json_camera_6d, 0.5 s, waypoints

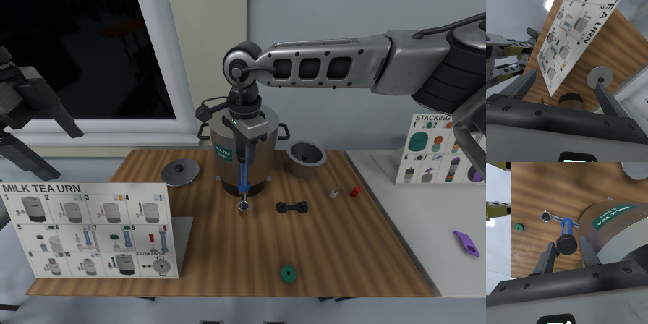R 2 -19 426, 0 71 71, -52 -61 60, 44. L -329 -23 295, 0 71 71, -34 -66 67, 110. Base. Head 0 45. Camera 582, 0 -71 -71
{"right": {"position": [0.002, -0.019, 0.426], "rotation": [-0.856, 0.367, -0.364, -0.517, -0.606, 0.605], "gripper": 0.044}, "left": {"position": [-0.329, -0.023, 0.295], "rotation": [-0.940, 0.243, -0.237, -0.340, -0.664, 0.666], "gripper": 0.110}, "base": [0.000, 0.000, 0.000], "head": [0.008, 0.786]}

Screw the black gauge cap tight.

{"right": {"position": [0.002, -0.019, 0.426], "rotation": [-0.413, 0.649, -0.639, -0.910, -0.289, 0.296], "gripper": 0.021}, "left": {"position": [-0.329, -0.023, 0.295], "rotation": [-0.941, 0.243, -0.238, -0.340, -0.664, 0.666], "gripper": 0.110}, "base": [0.000, 0.000, 0.000], "head": [0.006, 0.784]}
